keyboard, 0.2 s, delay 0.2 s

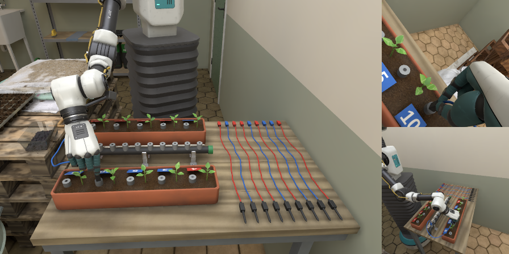R -253 473 524, 1 100 -2, 45 -2 -89, 0, tips 16 42 123, 17 53 124, 6 45 63, -10 42 56, -22 42 51. Base. Camera 586, 1 53 85, 100 -1 0

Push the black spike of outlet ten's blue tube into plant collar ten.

> thumb -1 -6 3 index 0 6 3
